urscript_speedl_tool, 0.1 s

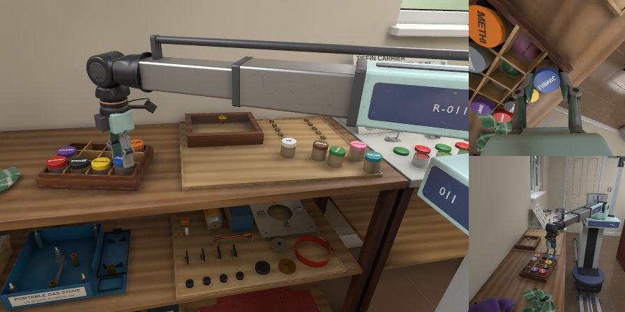R -272 410 706, 0 100 0, 71 0 -70, 45. Base. Camera 487, 2 49 87, 100 -4 0

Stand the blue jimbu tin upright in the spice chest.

speedl(in_tool([0.000, 0.000, 0.006, 0.00, 0.00, 0.00]), a=5)
rq_move(162)
set_base([0.000, 0.000, 0.00])
